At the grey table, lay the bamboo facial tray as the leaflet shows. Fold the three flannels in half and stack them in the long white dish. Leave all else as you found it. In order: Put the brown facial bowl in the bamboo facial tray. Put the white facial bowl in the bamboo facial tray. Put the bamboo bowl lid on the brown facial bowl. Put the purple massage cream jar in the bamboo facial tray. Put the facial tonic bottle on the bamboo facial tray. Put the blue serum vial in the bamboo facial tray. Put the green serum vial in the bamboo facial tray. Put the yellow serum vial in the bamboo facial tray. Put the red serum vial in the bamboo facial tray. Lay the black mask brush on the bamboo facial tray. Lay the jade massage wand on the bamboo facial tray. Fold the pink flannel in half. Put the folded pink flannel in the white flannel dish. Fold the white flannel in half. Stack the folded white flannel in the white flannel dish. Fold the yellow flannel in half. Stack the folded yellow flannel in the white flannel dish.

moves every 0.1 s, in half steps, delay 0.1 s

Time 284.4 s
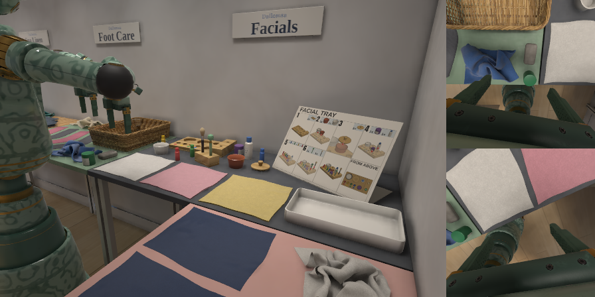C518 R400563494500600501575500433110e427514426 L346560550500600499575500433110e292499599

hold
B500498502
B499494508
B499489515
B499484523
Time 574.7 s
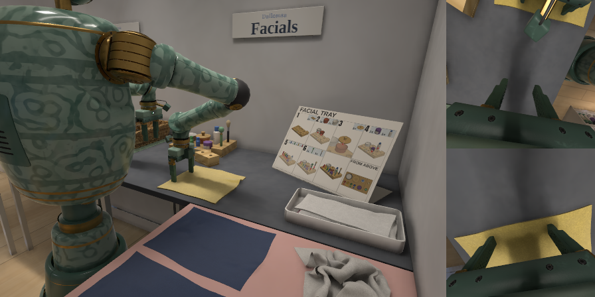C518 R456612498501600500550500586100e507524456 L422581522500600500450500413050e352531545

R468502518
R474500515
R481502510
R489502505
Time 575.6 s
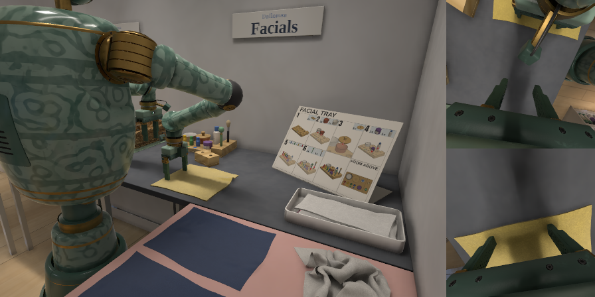C518 R449612502500600500550500586100e502526462 L422581522500600500450500413050e352531545

R504478498 L504500498
R511470493 L509500493
R524464485 L516504486
R538462479500498500496 L524506479
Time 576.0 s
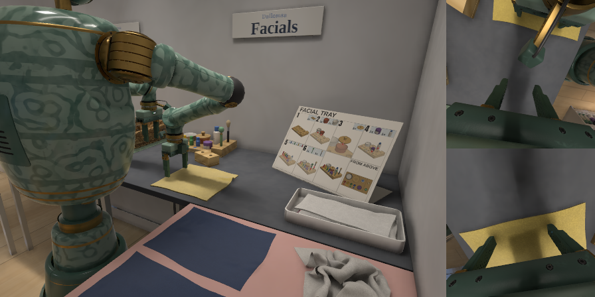C518 R451606501500600500550500587100e505521459 L423581522500600500451500413050e354531544

R545468474 L529508476
R549476472498500502489 L531510474
R551482470 L533512472
R551488472500500500488 L535514474
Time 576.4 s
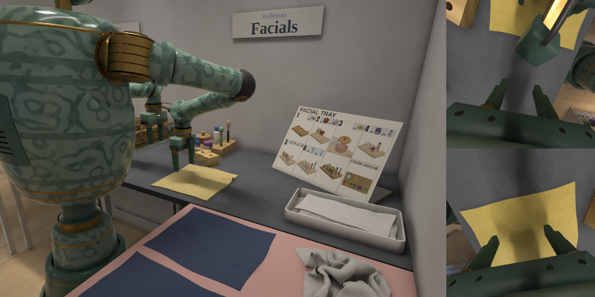C518 R460601496499600500549500587088e511517452 L429583517499600500450500413050e360532542

R551494470 L535516474
R553496470500498500488 L533520472
R555500469 L533522472e533522472
R553504470500500500490 L533524472
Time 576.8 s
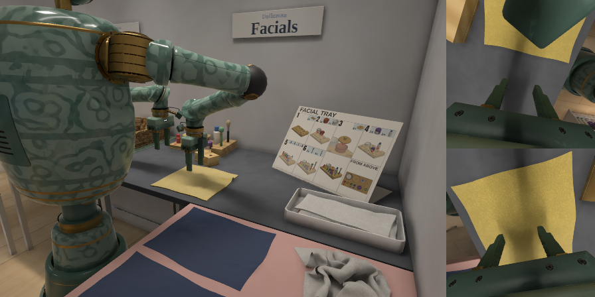C518 R474599489499600501549500587064e519514437 L437588510499600500450500413050e371536536

R551508470 L533528474500498498500
R551512470498500498496 L533534474
R549518472 L531540474
R545524474500500500500 L529544476500500500500
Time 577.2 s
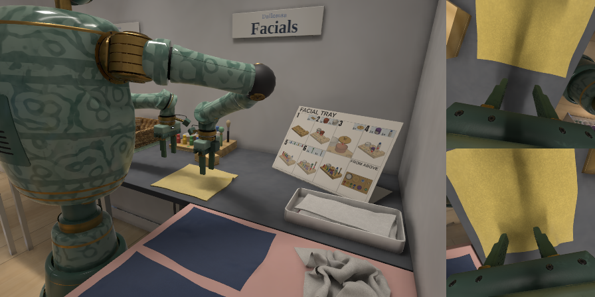C518 R485601483499600500549500587050e521514426 L445595505499600500451500413050e377541529

R538530479 L524550479
R528532483 L518552484
R517528490500498500500 L511548491
R509524495 L505538495
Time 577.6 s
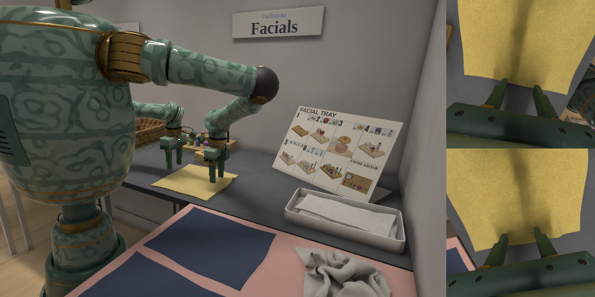C518 R493608478499600500548500587050e521516422 L450606501499600500451499413050e381546522

R504516498 L502526498
R500510498 L500516500
hold
hold
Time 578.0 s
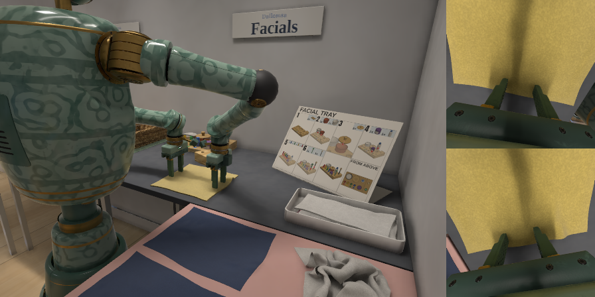C518 R494611478499600500548501588050e521517422 L451611500499600500451500413050e381547520

R500500500
hold
L498500498
L498502498
R500502500 L500504500
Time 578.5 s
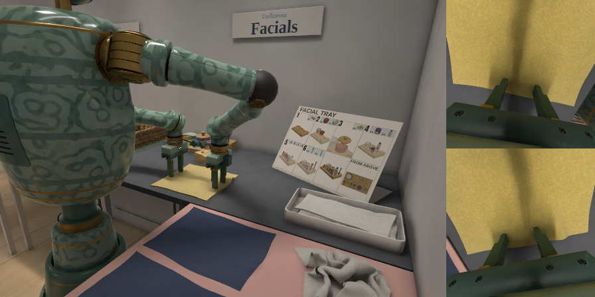C518 R494611478499600500548500588050e521517422 L451612500500600500451500413050e381547520

R500504500 L500504500
R500504500 L500504500
L500506500
R500504500 L500506500
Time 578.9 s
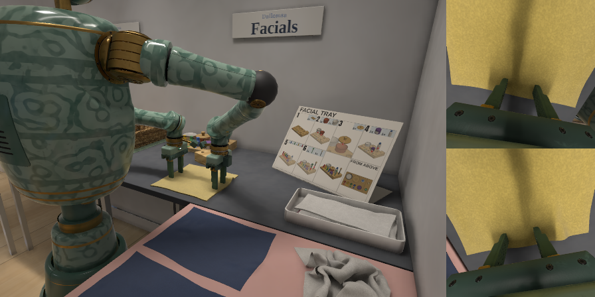C518 R494612478499600500548500588049e521517422 L451613500500600500451500413050e381548520

L500506500
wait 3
L500504500
R500504500
hold
hold
R500504500500500500497 L500504500500500500496
hold
R500504500500500500497
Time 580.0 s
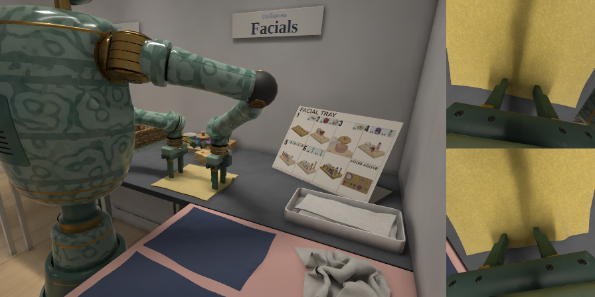C518 R494612478499600500548500588047e521518422 L451613500500600500451500413047e381548519

hold
R500506498498500500495 L500506500500500500496
hold
R500504498 L498504500
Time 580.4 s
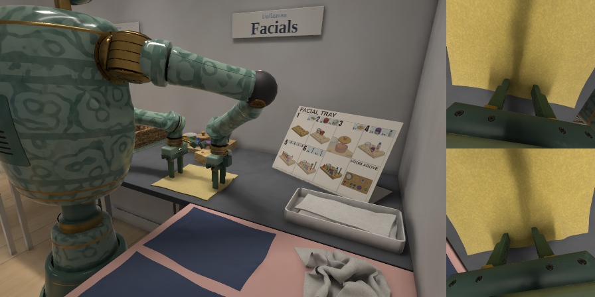C518 R494612478500600500548500588043e521518423 L451613500500600500451500413044e381548519

hold
R500504498500500502496 L498504500500500500496
hold
L498506500
R500506496
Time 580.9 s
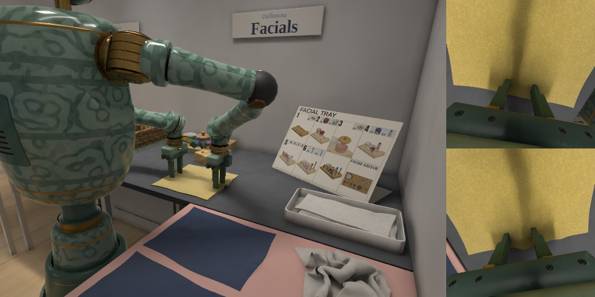C518 R494612478499600501548500588039e521518422 L451613500500600500451500413040e381548520

R500506496498500500496 L498504500500498500495
hold
L498506500
hold
R500504498500500500495 L498506500498500502496
